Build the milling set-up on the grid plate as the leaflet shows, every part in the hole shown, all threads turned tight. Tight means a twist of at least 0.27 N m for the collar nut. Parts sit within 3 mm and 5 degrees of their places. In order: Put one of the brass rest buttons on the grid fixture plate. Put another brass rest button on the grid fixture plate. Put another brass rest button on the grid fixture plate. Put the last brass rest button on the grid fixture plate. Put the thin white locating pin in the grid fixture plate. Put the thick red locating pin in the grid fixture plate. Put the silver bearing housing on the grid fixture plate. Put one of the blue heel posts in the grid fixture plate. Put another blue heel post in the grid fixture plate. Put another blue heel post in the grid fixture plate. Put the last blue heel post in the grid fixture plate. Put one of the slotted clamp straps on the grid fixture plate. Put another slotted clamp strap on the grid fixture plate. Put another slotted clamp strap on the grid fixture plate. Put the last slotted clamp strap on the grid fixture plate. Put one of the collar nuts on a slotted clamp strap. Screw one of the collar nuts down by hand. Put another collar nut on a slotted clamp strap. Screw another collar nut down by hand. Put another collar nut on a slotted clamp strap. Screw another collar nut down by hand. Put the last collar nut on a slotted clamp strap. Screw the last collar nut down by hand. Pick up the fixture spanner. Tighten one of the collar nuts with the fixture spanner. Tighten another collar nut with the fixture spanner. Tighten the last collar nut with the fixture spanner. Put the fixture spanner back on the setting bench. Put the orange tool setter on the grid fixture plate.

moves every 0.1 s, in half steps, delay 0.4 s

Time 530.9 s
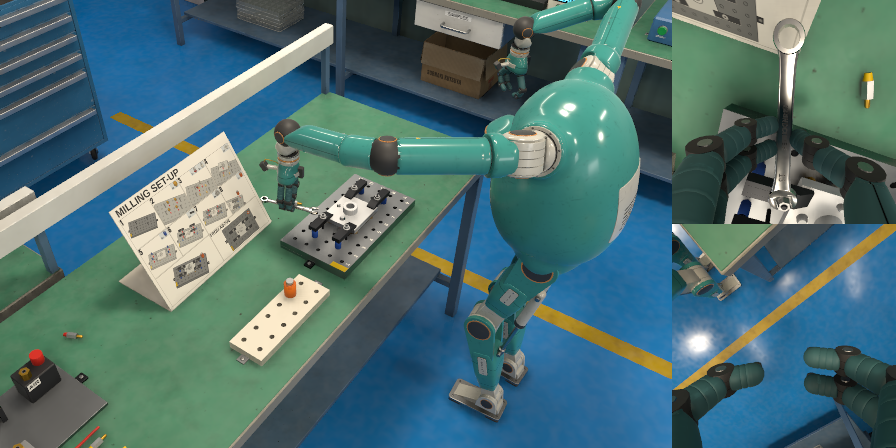C541 R647794743500600500466500594030t500476630i512523631m488523630e718712739 L465809614499600497531503595008t500513645i512488647m488488647e527738575

hold
L502498500498498500500
L506500500
L510500500
L510500498
L508500498
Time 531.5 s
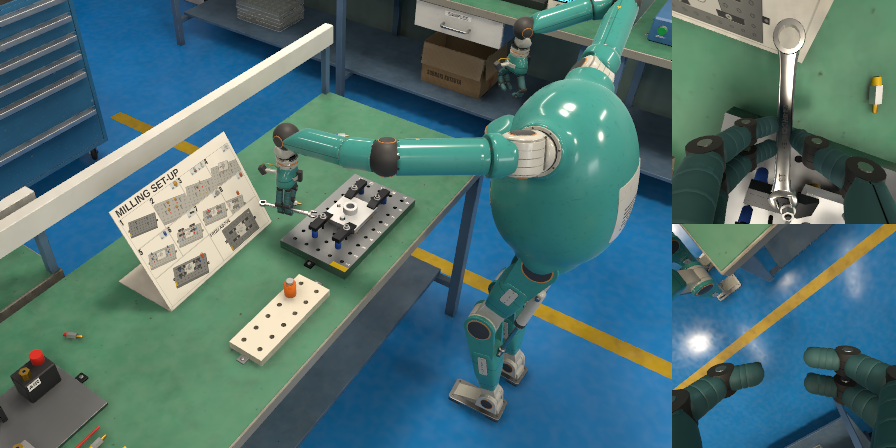C541 R647794743500600500466500594030t500476630i512523631m488523630e718712739 L464810613499600496531504595008t500513645i512488647m488488647e527738575

L508500500
L506500500
L504500500
L504500500
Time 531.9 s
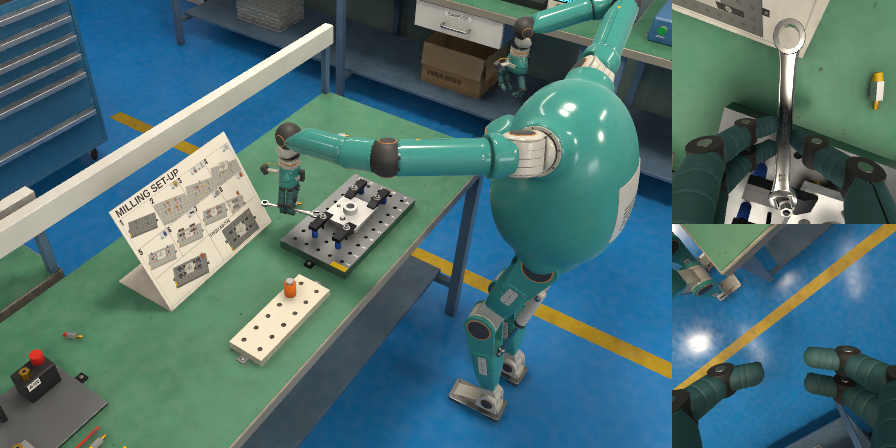C541 R647794743500600500466500594030t500476630i512523631m488523630e718712739 L466810613499600496530505595008t500513645i512488647m488488647e527738573

L506500500
L506500500
L506500500e502490500
L506500500e502490498
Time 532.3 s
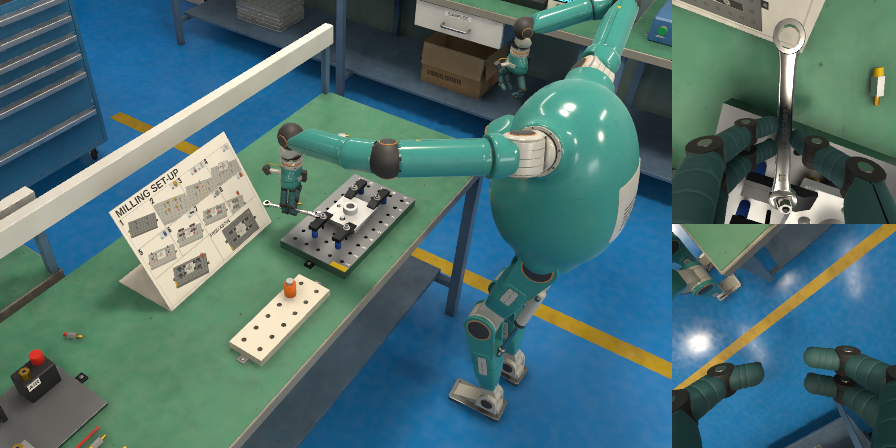C541 R647794743500600500466500594030t500476630i512523631m488523630e718712739 L467810613499600496530505595008t500513645i512488647m488488647e527737572

L508498500
L512504500
L512500500
L510500500
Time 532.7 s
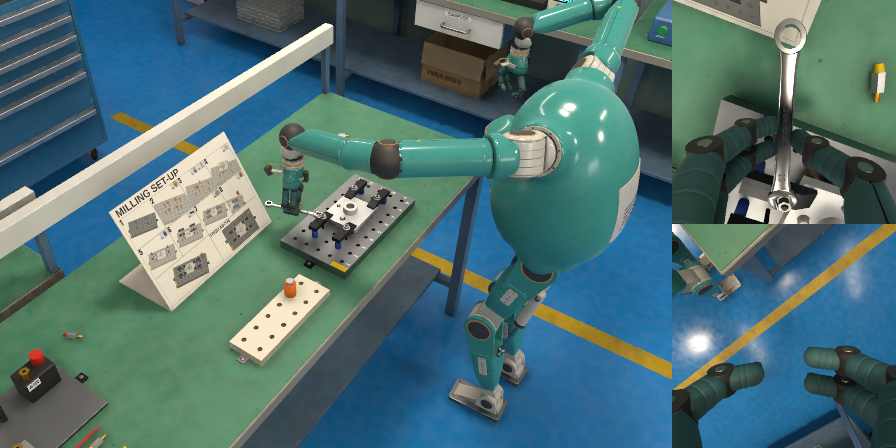C541 R647794743500600500466500594030t500476630i512523631m488523630e718713739 L469810613499600496530505595008t500513645i512488647m488488647e528736571

Lt500488495i500510496
hold
hold
L504500508498514500500
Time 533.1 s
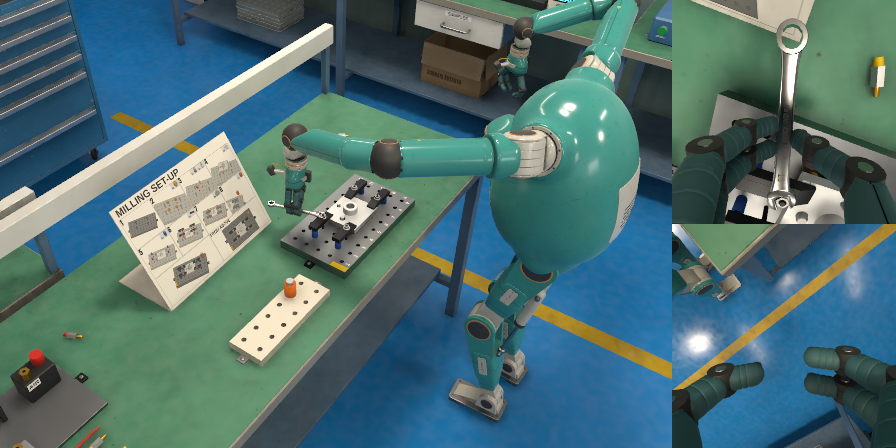C541 R647794743500600500466500594030t500476630i512523631m488523630e718713740 L471811613499600496530504595008t500513645i512488646m488487647e528735569

L506500516498528500500
L510500522500534500500
L512498522500536500500
L512498520500536500500
